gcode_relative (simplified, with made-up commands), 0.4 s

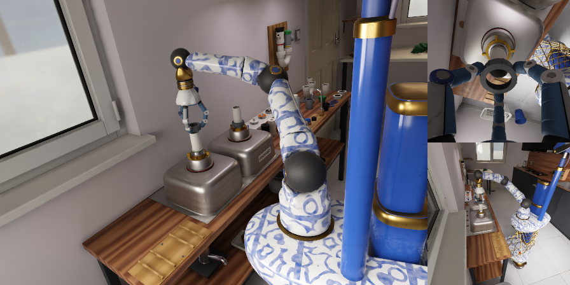R 489 -218 298, 0 1 -100, -91 41 1, 51, tips 0 -34 146, 30 16 146, -28 17 146. Base. Camera -7 677 688, 39 -82 -42, -92 -36 -14

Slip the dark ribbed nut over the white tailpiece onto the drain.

G91 G1 X0.7 Y-0.8 Z-24.0 A0.0 B0.0 C0.0 S36.3
